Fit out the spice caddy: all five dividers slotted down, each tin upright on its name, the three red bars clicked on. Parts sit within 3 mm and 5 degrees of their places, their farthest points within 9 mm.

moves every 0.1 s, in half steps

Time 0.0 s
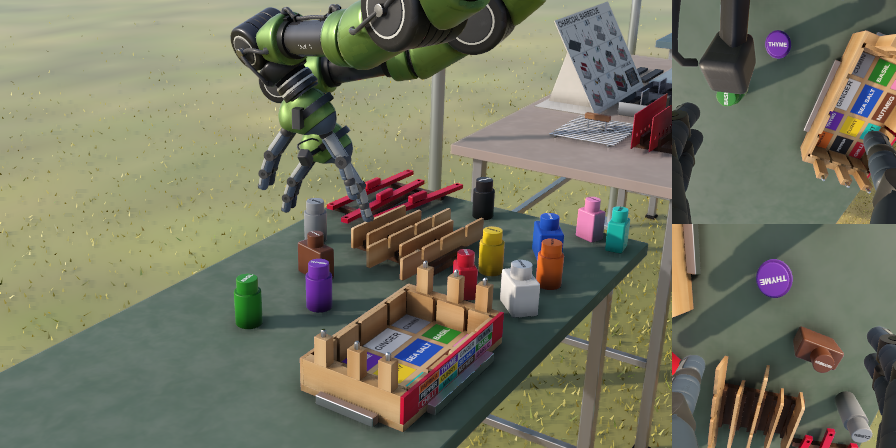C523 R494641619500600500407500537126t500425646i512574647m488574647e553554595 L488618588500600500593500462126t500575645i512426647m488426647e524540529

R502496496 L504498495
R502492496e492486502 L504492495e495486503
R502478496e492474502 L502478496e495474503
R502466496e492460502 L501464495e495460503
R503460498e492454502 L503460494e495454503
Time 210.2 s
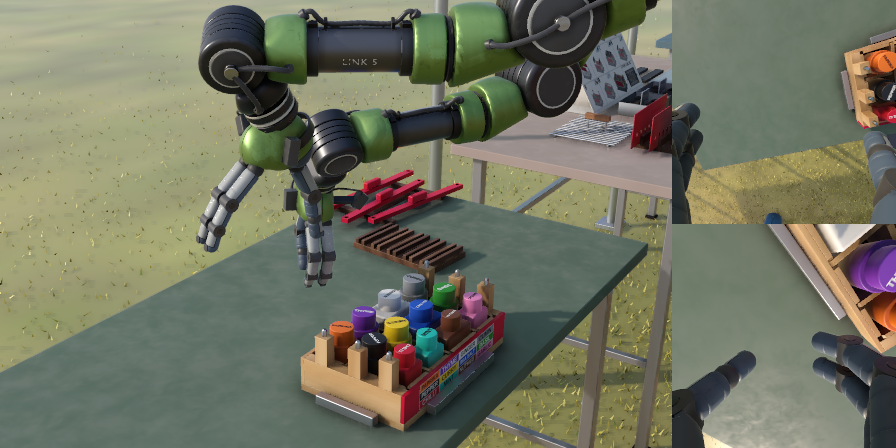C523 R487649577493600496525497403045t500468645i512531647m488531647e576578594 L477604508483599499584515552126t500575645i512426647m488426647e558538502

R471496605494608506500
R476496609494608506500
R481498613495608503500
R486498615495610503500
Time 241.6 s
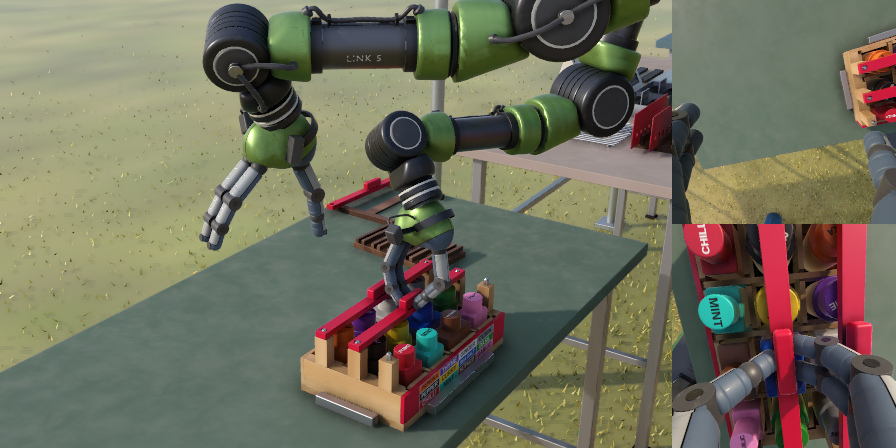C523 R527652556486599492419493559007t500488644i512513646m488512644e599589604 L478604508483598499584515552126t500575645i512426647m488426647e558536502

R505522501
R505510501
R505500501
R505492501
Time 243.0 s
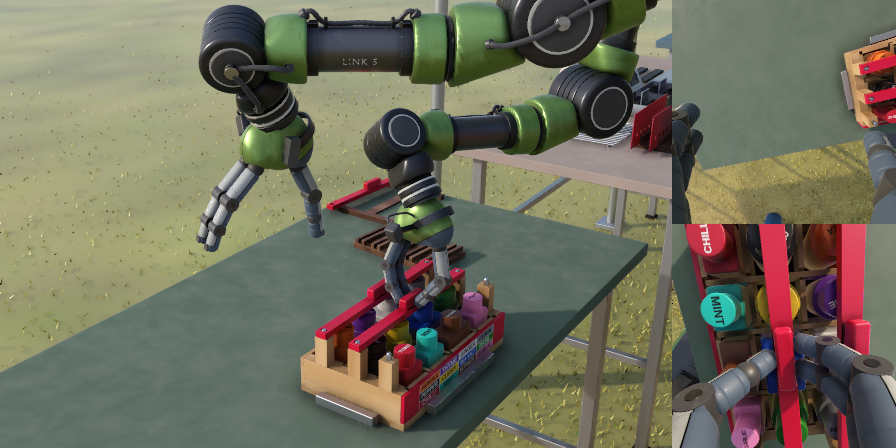C523 R527651556487599493419494559012t500486645i512515647m488515647e600590604 L477604508483599499584515552126t500575645i512426647m488426647e558538503

R503482501t500497499i500504499m500503499
R502464503500502500500t500494500i500506499m500507499
R500442521500512500500t500494501i500505500
R499430545500524500500t500495501m500504500
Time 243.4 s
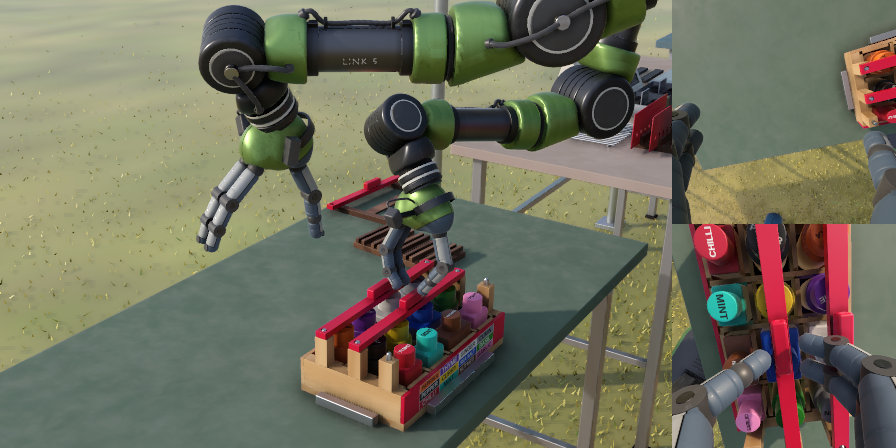C523 R527644558487599493422494562024t500480645i512521646m488521646e600590605 L477604508483599499584515552126t500575645i512426647m488426647e558537503

R498432584501538497500
R496446616501548497500
R496464639501558497500t500499500
R495478646501564497500
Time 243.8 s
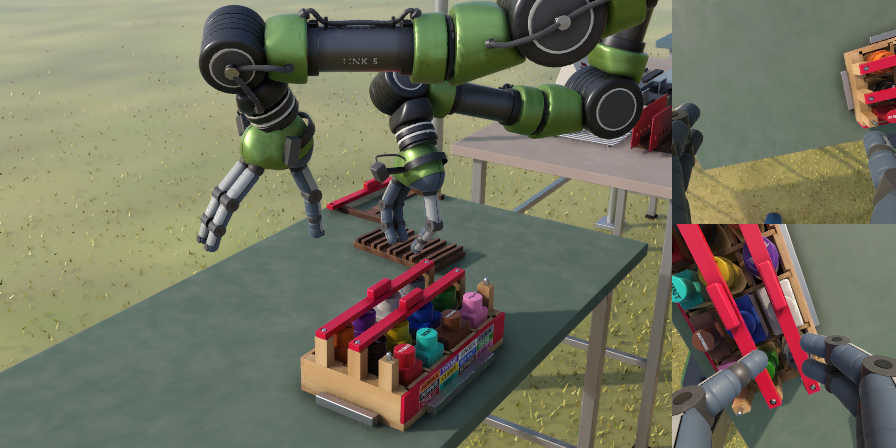C523 R526635577487599497443495582026t500478645i512521646m488521646e606592610 L477604508483599499584515552126t500575645i512426647m488426647e558537502

R495488649502570496500
R495494649502572496500
R495498649502576496500
R494500647501578497500
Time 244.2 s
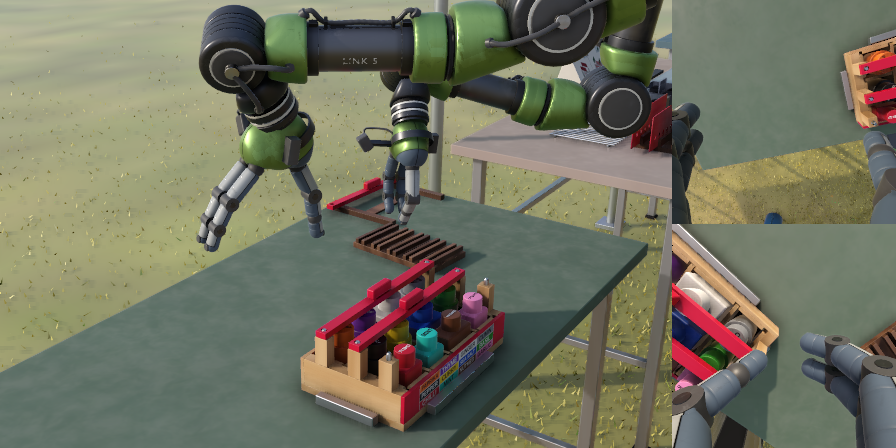C523 R524634600489599502477496597026t500478645i512521646m488521646e612593615 L477604508483599499584515552126t500575645i512426647m488426647e558537502

R494500645501580497500
R493500643501582497500
R494500640501582497500
R496500639501582497500
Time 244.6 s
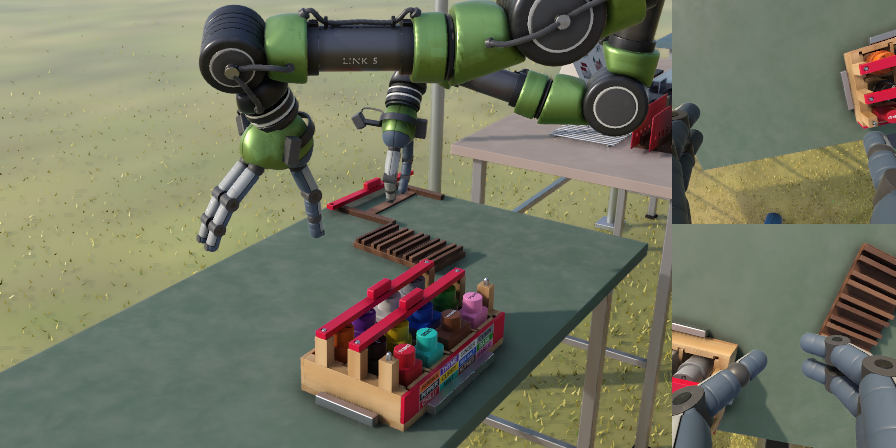C523 R523635629494600505531497595027t500478645i512521646m488521646e614593617 L477604508483599499584515552126t500575645i512426647m488426647e558537502

R495498637501580497500
R494498636499580498500
R492498637500582500500
R494500636500582500500
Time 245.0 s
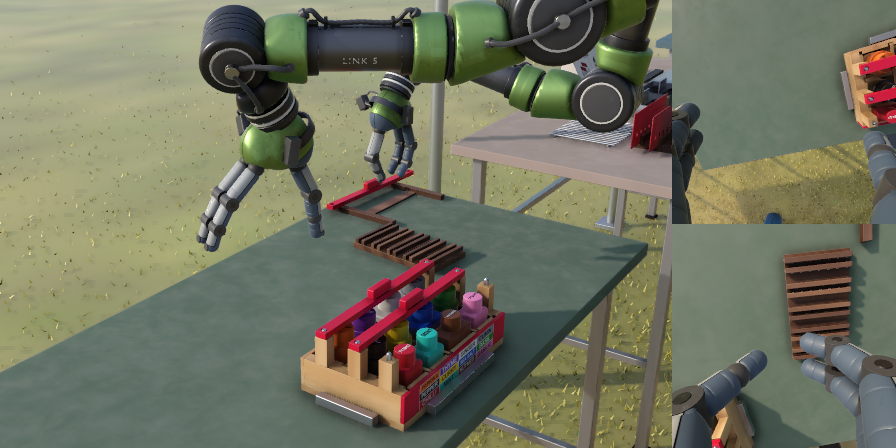C523 R522634649498600506568497574027t500478645i512521646m488521646e611592621 L477604508483599499584515552126t500575645i512426647m488426647e558537502

R493498639500582500500
R493498639499580498500
R492498641499580498500
R493498643498580501500
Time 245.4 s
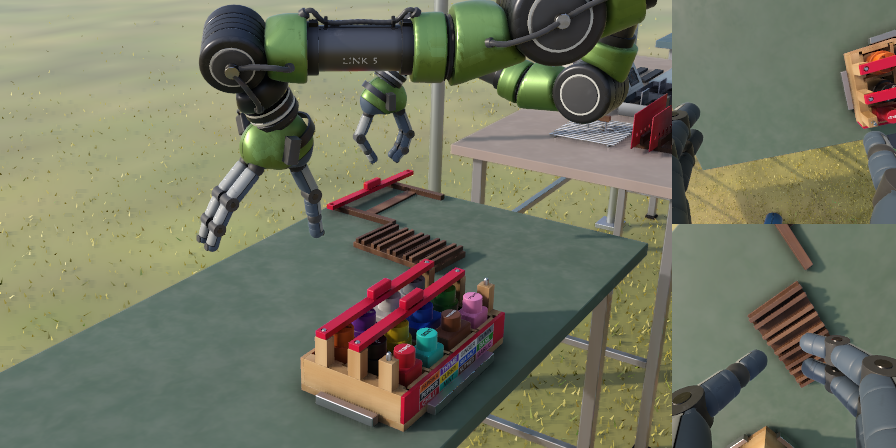C523 R521635674502600504594497533027t500478645i512521646m488521646e606591627 L477604508483599499584515552126t500575645i512426647m488426647e558537502

R494498647498580501500
R493498650499580503500
R492498653501576502500
R494498652501574502500
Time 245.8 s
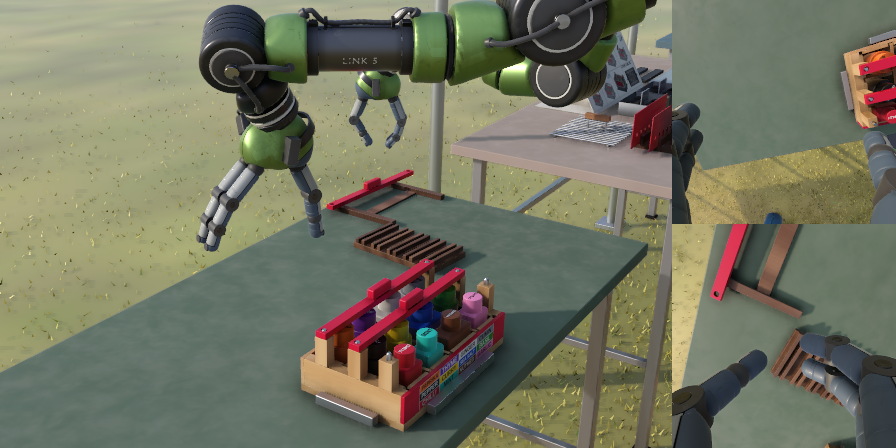C523 R519635703503600501598498481027t500478645i512521646m488521646e599587638 L477604508483599499584515552126t500575645i512426647m488426647e558537502

R494496652501568502500
R492496648501564502500
R492496641501554502500
R493496627501546502500
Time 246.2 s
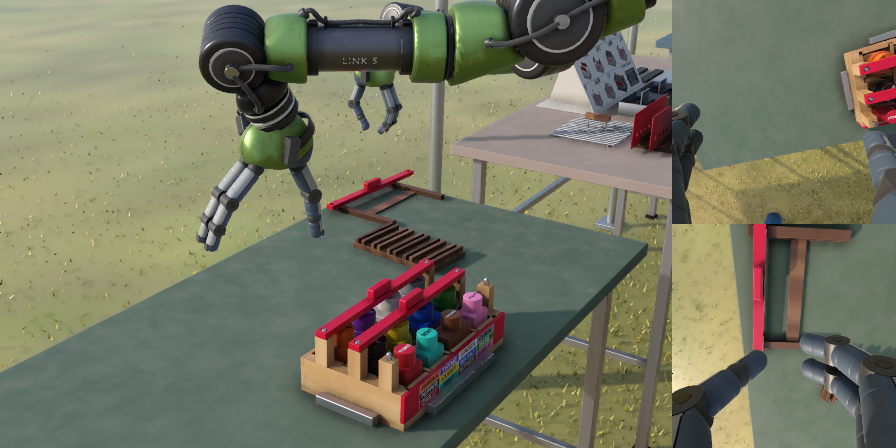C523 R518635726502600499586498450027t500478645i512521646m488521646e590578653 L477604508483599499584515552126t500575645i512426647m488426647e558537502

R497496602501534502500
R496496572503524501500
R498496540
hold
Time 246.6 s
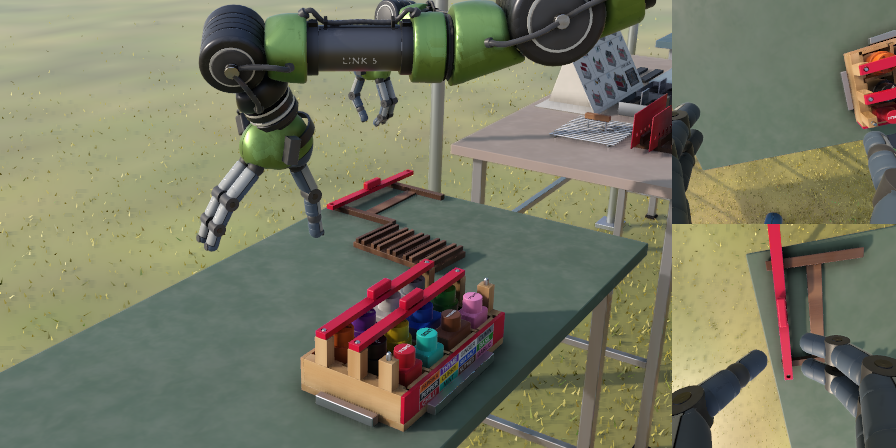C523 R517635741501600499576498435027t500478645i512521646m488521646e585570663 L477604508483599499584515552126t500575645i512426647m488426647e558537502

hold
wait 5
R502496496
hold
hold
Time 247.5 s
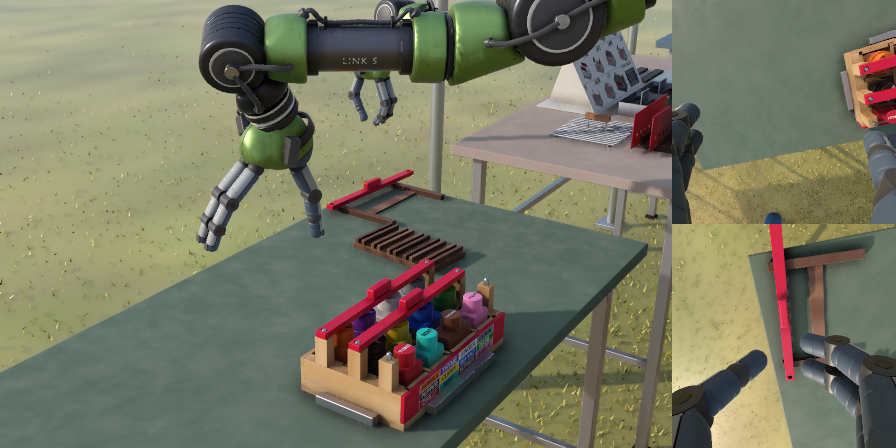C523 R517635741501600499576499436027t500478645i512521646m488521646e584569663 L477604508483599499584515552126t500575645i512426647m488426647e558537502

hold
R503498498
R503506498e497504502 L506506499e496500500
R503520498e497520502 L506522499e496514500
R503540498e497536502 L506540499e496528500
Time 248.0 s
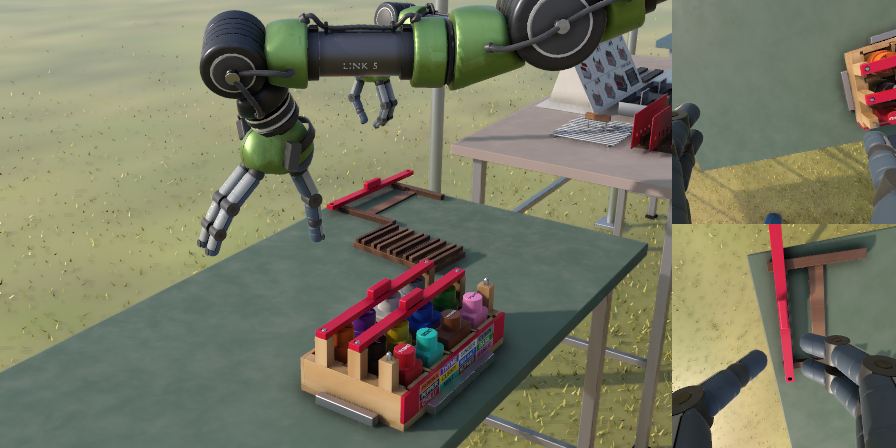C523 R517637741501600499576499436027t500478645i512521646m488521646e584571663 L477606508483599499584515552126t500575645i512426647m488426647e558539502

R503554498e495544503 L503554498e494534501
R502560499e496546505 L503560498e493536500
R502554499e495546503 L503556498e496540500
R503550498e497548502 L506552499e496544500
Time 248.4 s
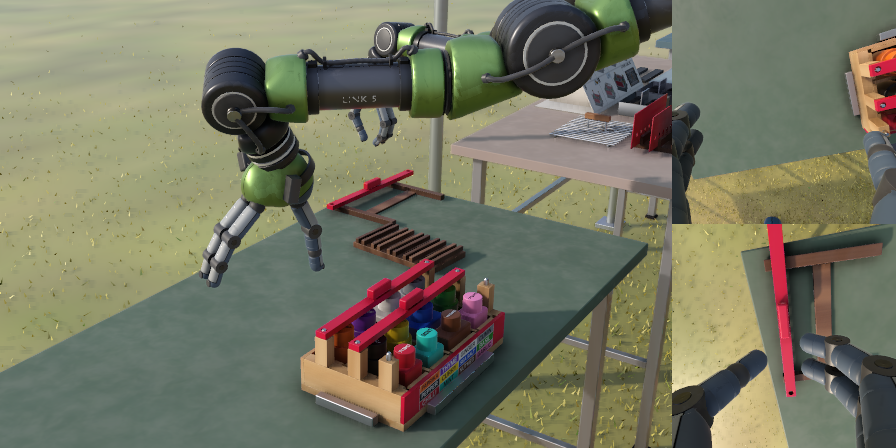C523 R517647741501600499576498436027t500478645i512521646m488521646e584579663 L477617508483599499584515552126t500575645i512426647m488426647e558546502

R503546498e497548502 L506548499e497544499
R502548496e497548502 L506548499e496544500
R502548496e497548502 L506546499e496544500
R501540497e497548502 L506540499e498546501
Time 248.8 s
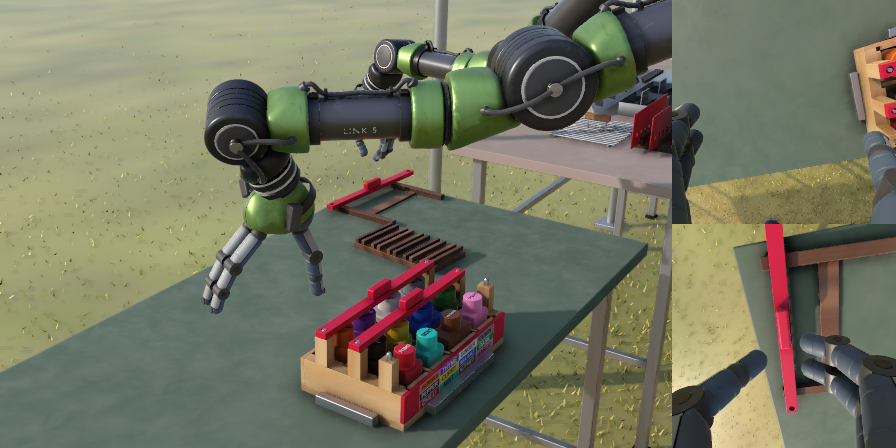C523 R517656741501600499576498436027t500478645i512521646m488521646e584588663 L477626508483599499584515552126t500575645i512426647m488426647e558555502

R502526499e497540502 L506526499e498540501
hold
R503500498
hold
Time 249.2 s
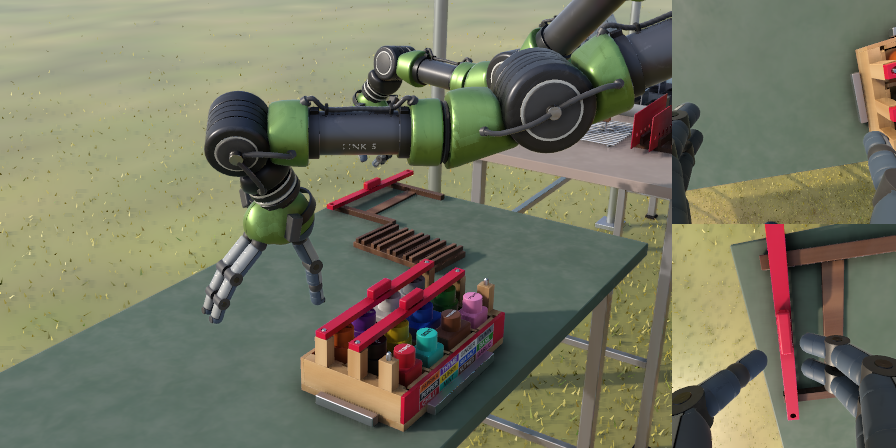C523 R517659741501600499576499436027t500478645i512521646m488521646e584594663 L477628508483599499584515552126t500575645i512426647m488426647e558561502

L506498499
hold
Ri500499500
R503510498t500502500i500498500m500498500
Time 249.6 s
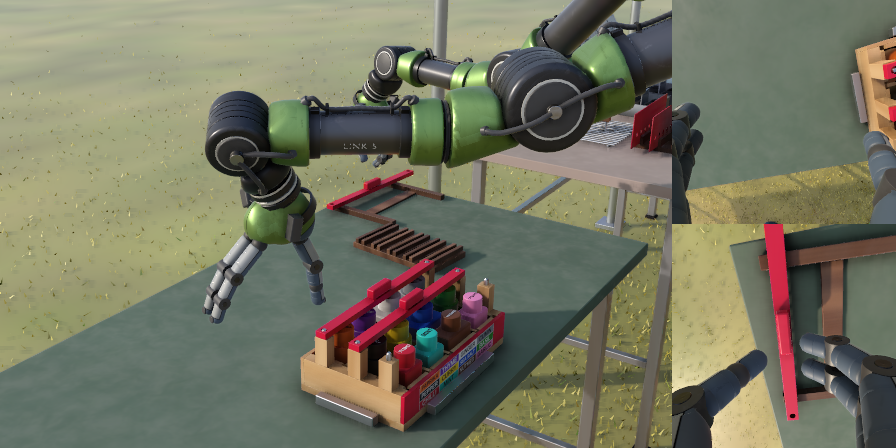C523 R517659741501600499576498436026t500478645i512521646m488521646e584594663 L477628508483599499584515552126t500575645i512426647m488426647e558561502

R505528497t500505499i500496499m500496499
R506548499t500501500i500499500m500499500
R504562500i500501500
R503558498t500498501
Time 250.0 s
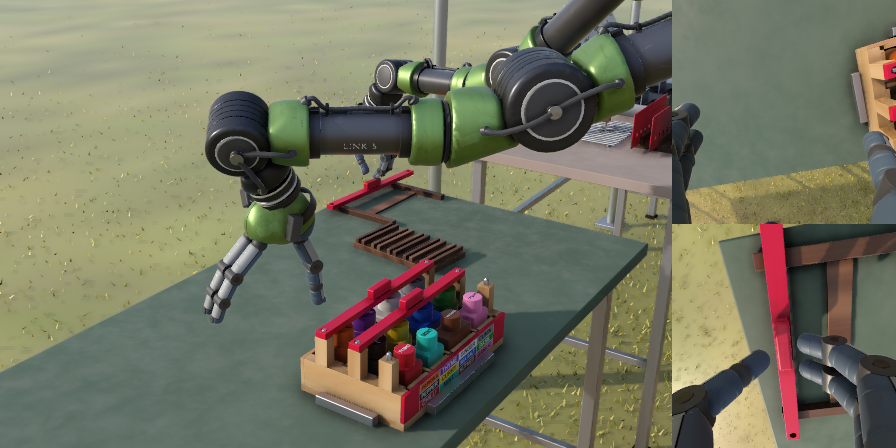C523 R517668741502600499576498436023t500480645i512520646m488520646e584592664 L477628508483599499584515552126t500575645i512426647m488426647e558561502

R503544498
R503526498500500500500
hold
hold
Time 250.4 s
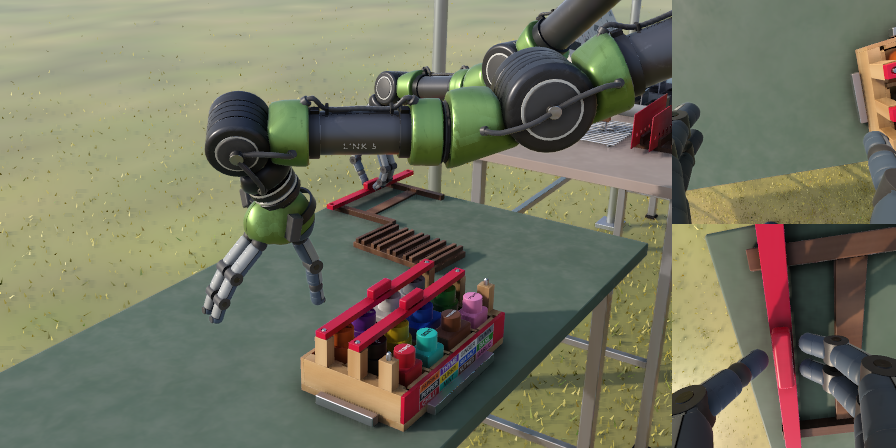C523 R517672741502600499576498436024t500479646i512520646m488520646e583590666 L477628508483599499584515552126t500575645i512426647m488426647e558561502

hold
Rt500501500
Rt500505500i500496500m500496500
Rt500505500
Rt500505500i500496500m500496500
Rt500505500i500496500m500496500
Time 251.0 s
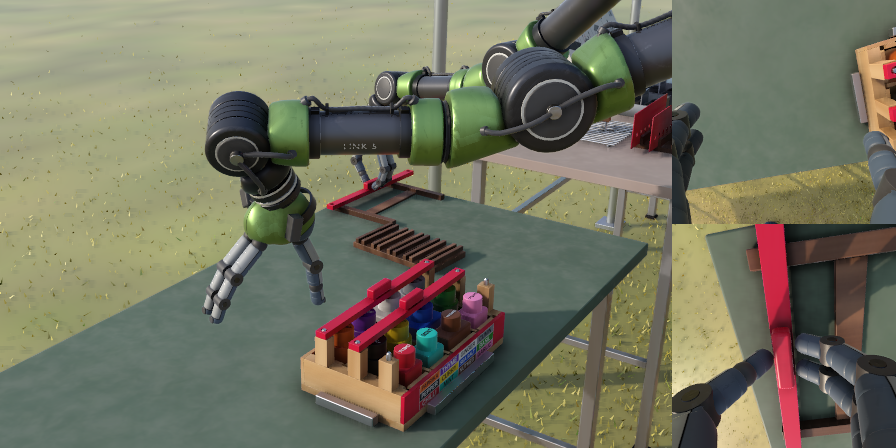C523 R517672741502600499576498436016t500483646i512517646m488516646e583590666 L477628508483599499584515552126t500575645i512426647m488426647e558561502

Rt500505500i500496500m500496500
Rt500506500i500496500m500496500
Rt500500499i500495500m500501500
Rt500506497i500496498m500496498
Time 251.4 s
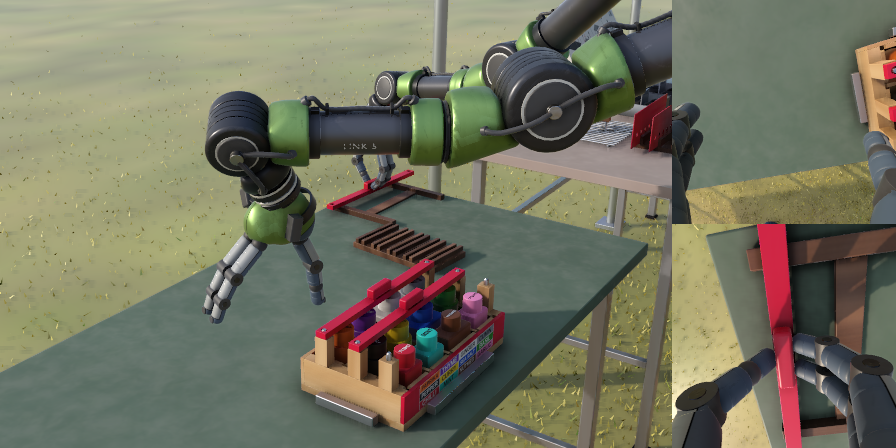C523 R517672741502600499576498436012t500486646i512514647m488515647e583590666 L477628508483599499584515552126t500575645i512426647m488426647e558561502

Rt500515493i500490496m500489496
Rt500522489i500485493m500484493
R501484497500496500500t500522489i500484493m500483493
R502464496502490499500
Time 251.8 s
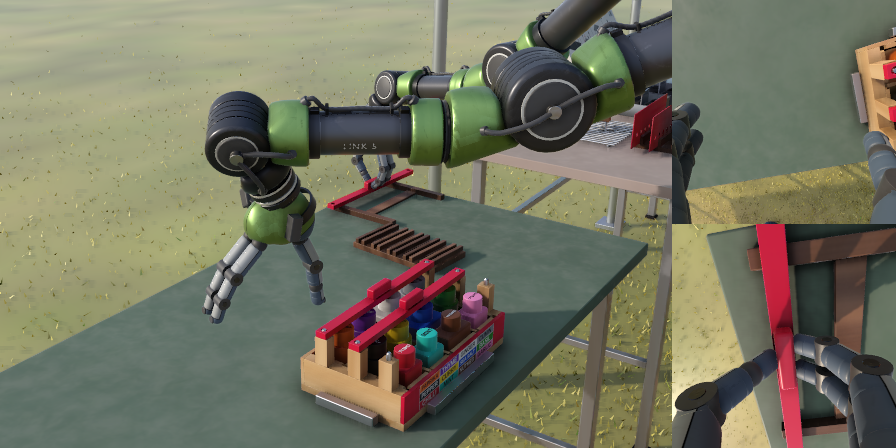C523 R517672741502600499577498436008t500489645i512514646m488514646e583590666 L477628508483599499584515552126t500575645i512426647m488426647e558561502

R503430485510474497500t500520490i500483493
R504398467517452493500
R507380440523430489500 L505498497
R509376413526414485500
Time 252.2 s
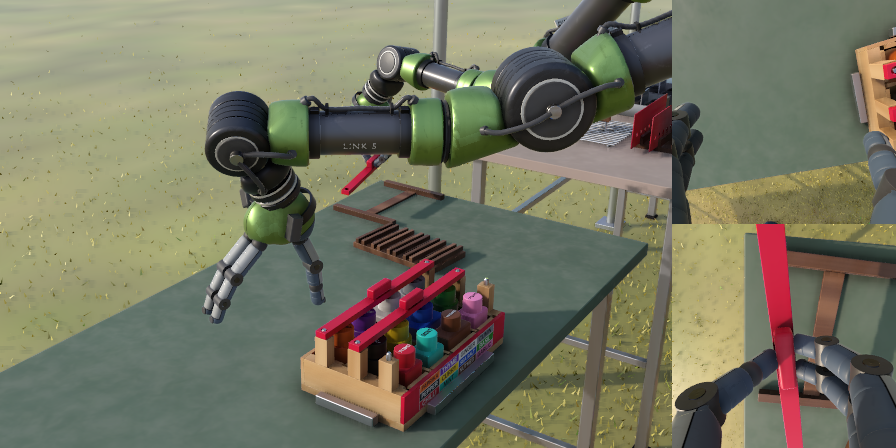C523 R517657737505600508590499456008t500489645i512514646m488514646e587598658 L477628508483599499584515552126t500575645i512426647m488426647e558561502

R513392392529404483500
R514412381530400480500
R516432377532400479500
R516446377535400480500
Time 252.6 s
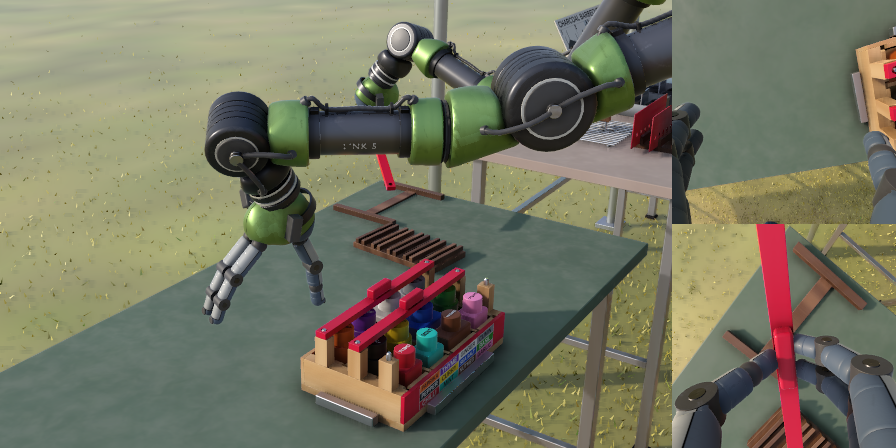C523 R519641718504595530599492512008t500489645i512514646m488514646e594607644 L477628508483599499584515552126t500575645i512426647m488426647e558561502

R517458379535400480500
R515466380535400480500
R516472384536402479500
R517476386537402480500
